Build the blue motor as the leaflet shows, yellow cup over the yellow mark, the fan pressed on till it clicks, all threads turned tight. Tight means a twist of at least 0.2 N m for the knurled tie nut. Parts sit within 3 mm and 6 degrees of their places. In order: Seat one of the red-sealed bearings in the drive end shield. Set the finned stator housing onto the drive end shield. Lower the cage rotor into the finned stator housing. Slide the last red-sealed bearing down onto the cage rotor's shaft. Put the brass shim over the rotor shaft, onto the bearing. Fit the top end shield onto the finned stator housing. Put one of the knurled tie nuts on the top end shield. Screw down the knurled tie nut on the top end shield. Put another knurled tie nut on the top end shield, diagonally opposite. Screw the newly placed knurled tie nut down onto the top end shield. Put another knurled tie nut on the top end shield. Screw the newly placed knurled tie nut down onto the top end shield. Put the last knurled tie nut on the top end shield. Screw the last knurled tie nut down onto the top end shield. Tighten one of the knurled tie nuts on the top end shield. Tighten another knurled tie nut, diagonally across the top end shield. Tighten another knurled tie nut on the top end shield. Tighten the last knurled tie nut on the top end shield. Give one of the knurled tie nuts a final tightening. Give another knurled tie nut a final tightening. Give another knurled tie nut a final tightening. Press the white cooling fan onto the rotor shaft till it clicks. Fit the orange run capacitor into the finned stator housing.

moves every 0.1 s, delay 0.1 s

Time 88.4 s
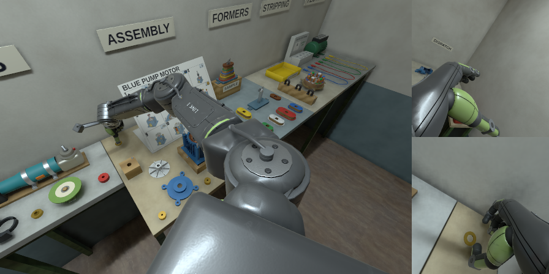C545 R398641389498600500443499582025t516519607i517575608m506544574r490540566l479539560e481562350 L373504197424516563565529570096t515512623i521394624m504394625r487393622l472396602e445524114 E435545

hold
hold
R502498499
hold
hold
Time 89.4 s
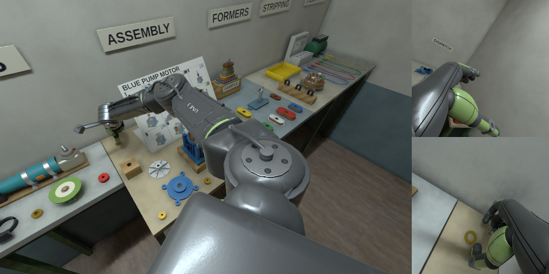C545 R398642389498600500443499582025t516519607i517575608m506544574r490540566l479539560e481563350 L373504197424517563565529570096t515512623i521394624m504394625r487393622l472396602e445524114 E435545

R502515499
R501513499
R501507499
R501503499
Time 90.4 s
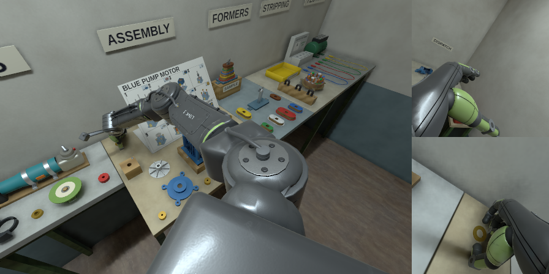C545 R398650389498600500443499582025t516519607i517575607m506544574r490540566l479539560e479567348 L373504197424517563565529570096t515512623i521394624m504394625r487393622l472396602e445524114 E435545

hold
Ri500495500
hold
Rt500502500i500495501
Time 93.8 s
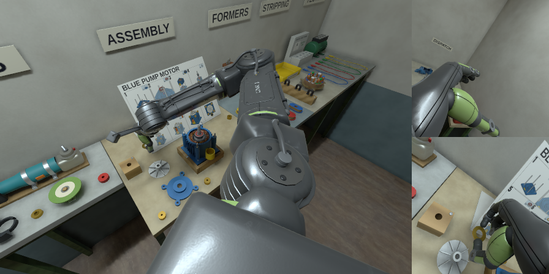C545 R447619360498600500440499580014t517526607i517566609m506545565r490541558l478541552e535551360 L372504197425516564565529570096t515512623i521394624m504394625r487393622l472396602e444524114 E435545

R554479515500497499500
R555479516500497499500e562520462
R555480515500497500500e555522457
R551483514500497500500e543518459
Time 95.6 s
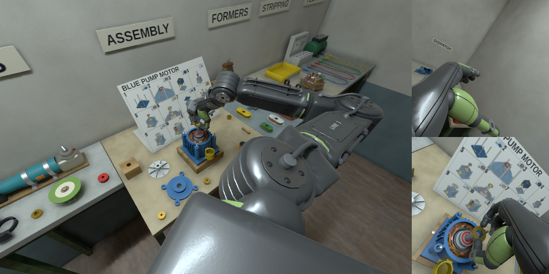C545 R492607374498600501433498574014t517526607i517566609m506545565r490541558l478541552e581564330 L372504197424516563565529570096t515512623i521394624m504394625r487393622l472396602e444524114 E435545

R500499499
hold
R500500499500500501500
R500502498
R500506498501500501500
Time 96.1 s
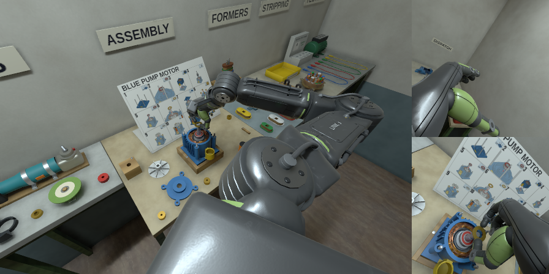C545 R492608374497600501433497574014t517526607i517566609m506545565r490541558l478541552e581564329 L372504197424516563565529570096t515512623i521394624m504394625r487393622l472396602e444524114 E435545

R500510499t499503499i502493496r500501499
R500512500
R499512500
R499511500499500501500
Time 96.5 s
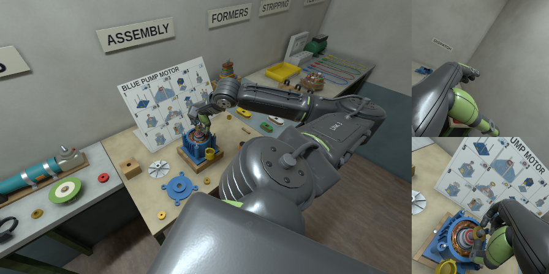C545 R492611374497600502433496574014t517526608i518565608m506545565r490542557l478541552e582565329 L372504197424516563565529570096t515512623i521394624m504394625r487393622l472396602e444524114 E435545

R499510500498500502500e500506498
R500509500497500503500e502506496
R501509500496500505500
R501506500496500504500
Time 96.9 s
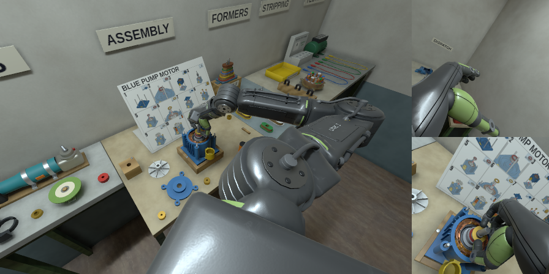C545 R492617374493600498433497574014t516526608i519564607m506545565r490542557l478541552e582566327 L372504197424516563565529570096t515512623i521394624m504394625r487393622l472396602e444524114 E435545

R500504500497500503500i500495499
hold
hold
hold
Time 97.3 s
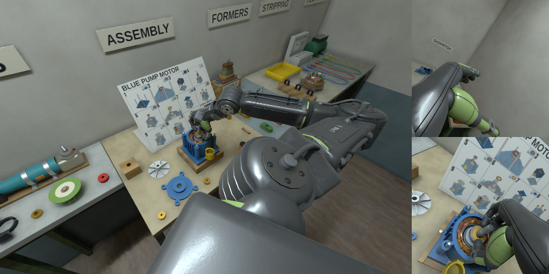C545 R492618374489599495433497575014t516526608i518565608m506545565r490542557l478541552e583566327 L372504197424516563565529570096t515512623i521394624m504394625r487393622l472396602e444524114 E435545

Rt500502499i500497499
Rt500499500i500499500
Rt500498500i500502500
Rt500495500i500504500
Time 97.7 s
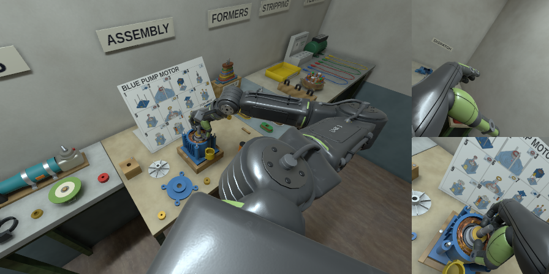C545 R492618374489599495433497575014t516526608i518565608m506545565r490542557l478541552e583566327 L372504197424516563565529570096t515512623i521394624m504394625r487393622l472396602e444524114 E435545

Ri499508499m500499502r500500502l500500502
Rt500497499m500499505l500500503
Ri499504500m500499507r500498506l501498505
Rt500500499m500500506l500499503
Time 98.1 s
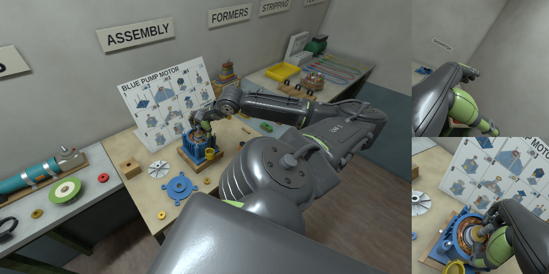C545 R492618374489599495433497575022t516521608i517572607m506544567r490542559l478541554e583566327 L372504197424516563565529570096t515512623i521394624m504394625r487393622l472396602e444524114 E435545

R499497500m500500504r500500504
R499492501r500500502l500500502
R499488501m500500502r500500502
R499487501m500500501
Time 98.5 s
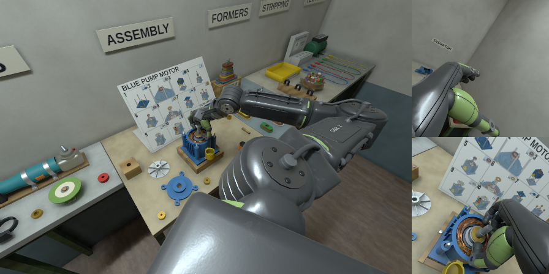C545 R492616374489599495434496575022t516521607i517573608m506544573r490541564l478540558e583566327 L372504197424516563565529570096t515512623i521394624m504394625r487393622l472396602e444524114 E435545

R499489501r500500502
Rl501500501
hold
Rl501499501
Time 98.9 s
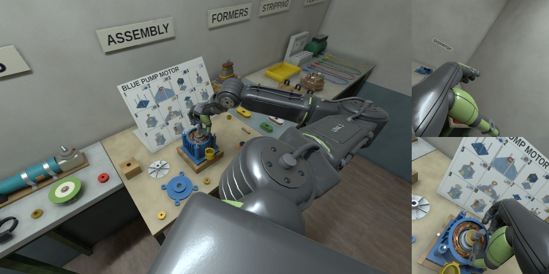C545 R491613374489599495433497575022t516521607i517573608m506544574r490541566l478540559e583565327 L372504197424516563565529570096t515512623i521394624m504394625r487393622l472396602e444524114 E435545

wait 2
R498499499 B499499500
R497499499 B498498500
R496500498 B497497499
R494500498 B497496499
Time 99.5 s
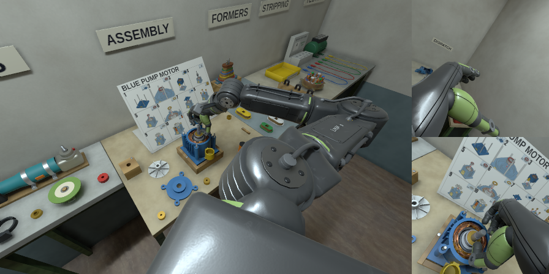C545 R491613374489599495433497575022t516521607i517573608m506544574r490541566l479539560e583565328 L372504197424516563565529570096t515512623i521394624m504394625r487393622l472396602e444524114 E435545

R493499498 B496495499
R491499497 B495494500
R490499496 B494493499
R490499496 B493493499
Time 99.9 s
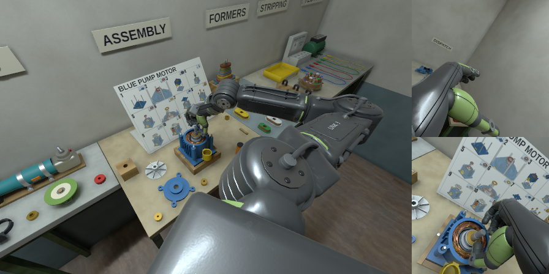C545 R488613373489599495433497575022t516521607i517573608m506544574r490541566l479539560e581565330 L372504197424516563565529570096t515512623i521394624m504394625r487393622l472396602e444524114 E435545

R489500496 B492492499
R488500495e493503508 B492491499
R486499494500499500500 B491490499
R485499495 B491490498
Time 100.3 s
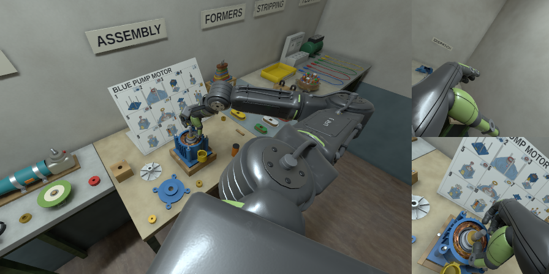C545 R483613371489599495433497575022t516521607i517573608m506544574r490541566l479539560e578565333 L372504197424516563565529570096t515512623i521394624m504394625r487393622l472396602e444524114 E435545

R485499494 B490489498
R484499493 B490489498
R484499493 B490488499
R484500494 B490488499
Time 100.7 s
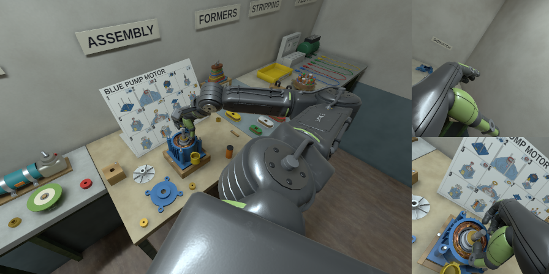C545 R477613368489599494433497574022t516521607i517573608m506544574r490541566l479539560e574564338 L372504197424516563565529570096t515512623i521394624m504394625r487393622l472396602e444524114 E435545

R483500494 B489488498
R483499493500499500500 B488488498
R483499492 B488487498
R483499492 B489487499
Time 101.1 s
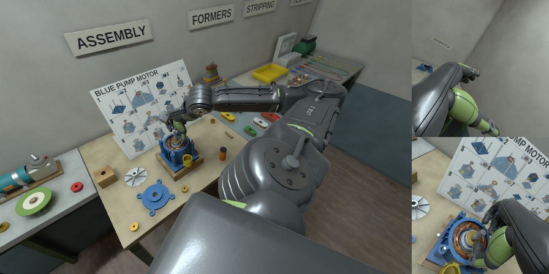C545 R470613365490599494432497574022t516521607i517573608m506544574r490541566l479539560e568561344 L372504197424517563565529570096t515512623i521394624m504394625r487393622l472396602e444524114 E435545

R483499493 B489487498
R483499494 B489488498
R483500493 B489488498
R484499493 B490488499
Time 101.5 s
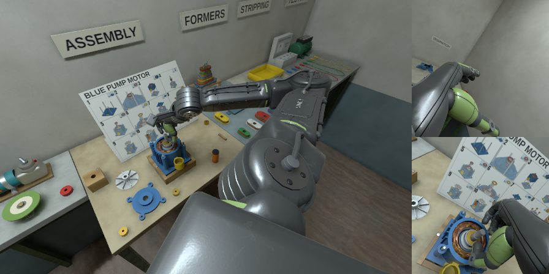C545 R461613362490599494432497573022t516521607i517573608m506544574r490541566l479539560e559557351 L372504197424516563565529570096t515512623i521394624m504394625r487393622l472396602e445524114 E435545

R485499493 B490489499
R486499494500499501500 B490490498
R486499494 B491490498
R487499494 B492490499
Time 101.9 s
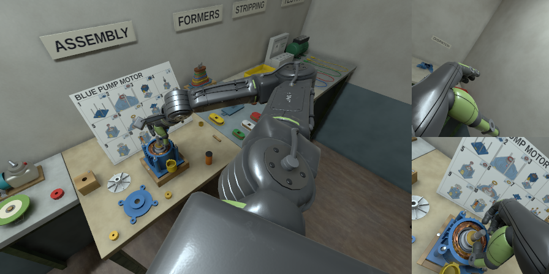C545 R455613359489599494432497573022t516521607i517573608m506544574r490541566l479539560e554555353 L372504197424517563565529570096t515512623i521394624m504394625r487393622l472396602e444524114 E435545

R487500494 B492491499
R488500495 B492491499
R490499495 B493492499
R492499495 B494493499
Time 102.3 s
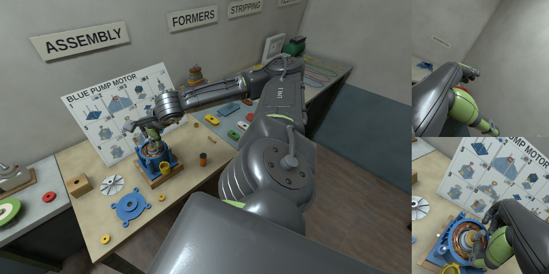C545 R450613357489599494431497573022t516521607i517573608m506544574r490541566l479539560e547553356 L372504197424517563565529570096t515512623i521394624m504394625r487393622l472396602e444524114 E435545

R493499496 B495495499
R493499497 B496496499
R494499497 B497496500
R496499498 B497497500
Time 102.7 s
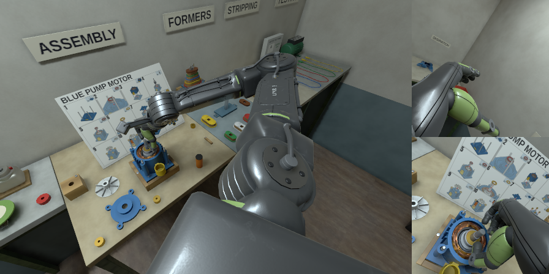C545 R447613355489599494431497573022t516521607i517573608m506544574r490541566l479539560e543552358 L372504197424516563565529570096t515512623i521394624m504394625r487393622l472396602e444524114 E435545

R498499499 B498498500
hold
hold
hold
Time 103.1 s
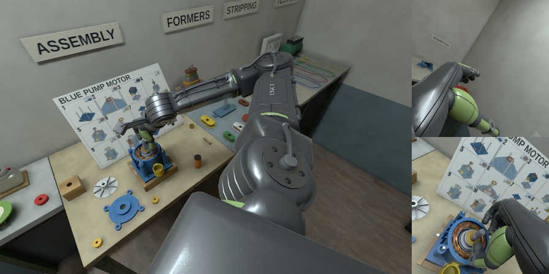C545 R445613355489599494431497573022t516521607i517573608m506544574r490541566l479539560e541551358 L372504197424516563565529570096t515512623i521394624m504394625r487393622l472396602e444524114 E435545

Ri500500501
Rt501497506i500505508m500500507
Rt502488514i501516515m499508527
Rt501476517i502527515m499533546
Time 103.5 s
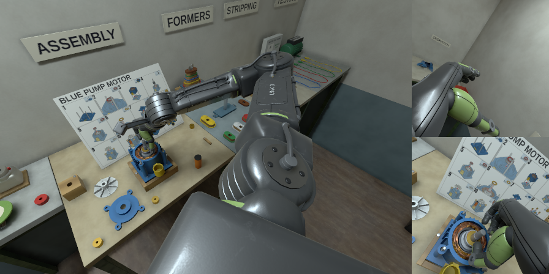C545 R446613355489599494431497573023t517520608i517574610m506544575r490541566l479539560e542551358 L372504197424517563565529570096t515512623i521394624m504394625r487393622l472396602e444524114 E435545

Rt499471510i506525508m500555542
Rt499478503i503515502
Rt498489499i505506499m501534505
Rm501515500
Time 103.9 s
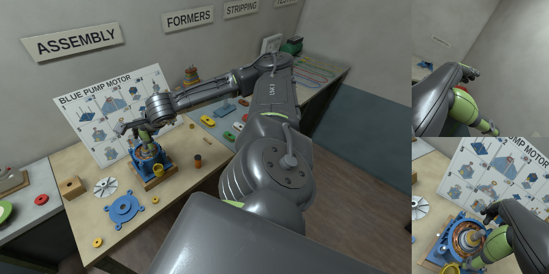C545 R446613355489599494431497573096t517489624i521605624m506595626r490541566l479539560e542551358 L372504197424517563565529570096t515512623i521394624m504394625r487393622l472396602e444524114 E435545

hold
R500496499t499508501i501493500m500490500
R500488499t499516501i500490500
R499481496502498501500t499515501i500490500m500489500
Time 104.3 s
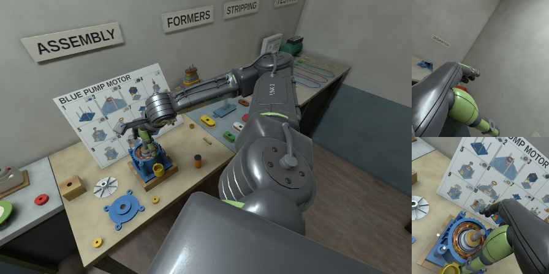C545 R446612355489599494431497573092t515492624i524599626m506600626r490541566l479539560e542551358 L372504197424517563565529570096t515512623i521394624m504394625r487393622l472396602e444524114 E435545

R496478486507492505500t500512500i500490500m500489500
R492482474511485508500t500509501i500496501m500494500r500500499l500500499
R487496461513476511500t500503500i500500499m500499500r500499500l500501500
R483511450513468509500t500502500i500498500m500497500
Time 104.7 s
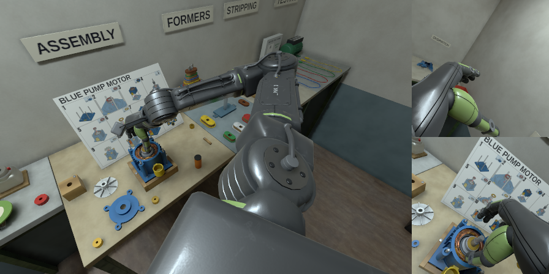C545 R443604349483598502424486563066t515507625i524589626m506588626r490541566l479539560e543551358 L372504197424516563565529570096t515512623i521394624m504394625r487393622l472396602e444524114 E435545

R480518443510465502500i500498500m500497500
R478521443505467493500t500505499i500497500e454489511
R478523450501471485500t502528495i499486499m500487497r500501498l500500498
R481528460499477482500t500499500i500498500m500499500r500501500l500499500
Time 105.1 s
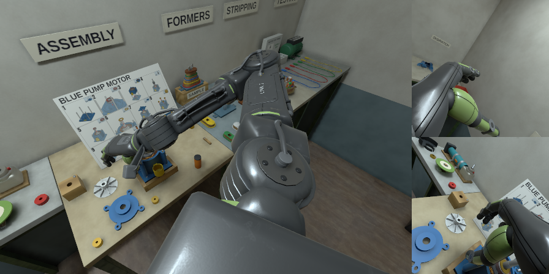C545 R435611326477597506404477518062t515510624i524587626m506586626r490540566l479540560e531550360 L372504197424516563565529570096t515512623i521394624m504394625r487393622l472396602e444524114 E435545

R488537473497485486500e452502500
R494541485497492491500i501506500m500507501r500500501
R499535495498497496500
R502522500
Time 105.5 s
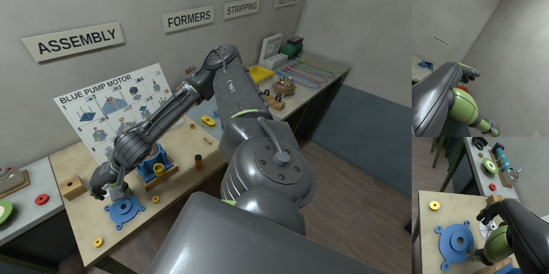C545 R430629313499600500400499493060t515510624i524585626m506585625r490540566l479539560e509551361 L372504197424517563565529570096t515512623i521394624m504394625r487393622l472396602e445524114 E435545

R502510501
hold
R501499500
hold
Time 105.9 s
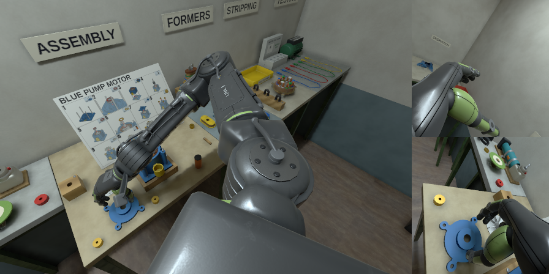C545 R430633313499600499400498493062t515509624i524585625m506586625r490540566l479539560e508553361 L372504197424516563565529570096t515512623i521394624m504394625r487393622l472396602e444524114 E435545

R501500500
R501503500
R501507500
R501512500
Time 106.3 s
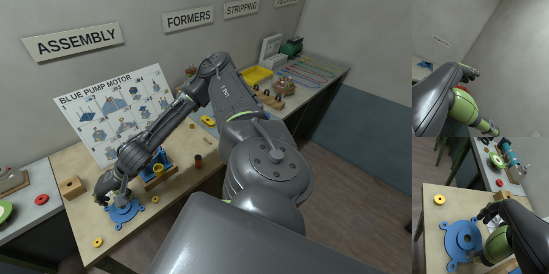C545 R430634313499600499400498493062t515509624i524585625m506586625r490540566l479539560e508553361 L372504197424517563565529570096t515512623i521394624m504394625r487393622l472396602e444524114 E435545

R502516499
R502517499
R501516500
R501512500
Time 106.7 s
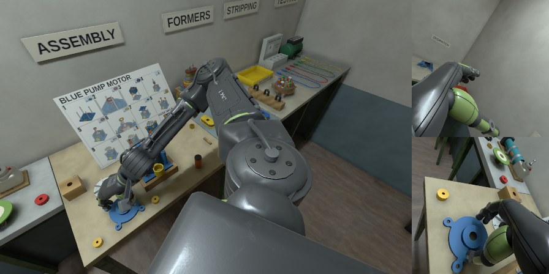C545 R430640313499600499400499493062t515509624i524585625m506586625r490540566l479539560e507557360 L372504197424517563565529570096t515512623i521394624m504394625r487393622l472396602e444524114 E435545

R501507500
hold
hold
hold
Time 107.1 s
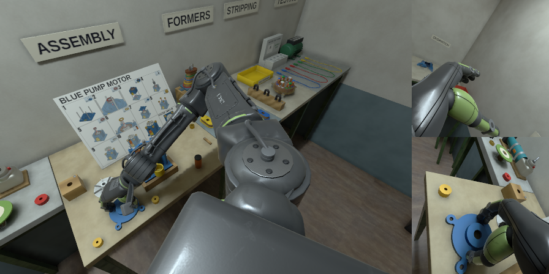C545 R430644313499600500400499493062t515508624i524585625m506585625r490540566l479539560e506559360 L372504197424517563565529570096t515512623i521394624m504394625r487393622l472396602e444524114 E435545

Rt500506500i500495500m500495500
hold
Ri500495500
Rt500505500i500495500m500495500
Ri500495500m500495500
Rt500504500i500495500m500495500
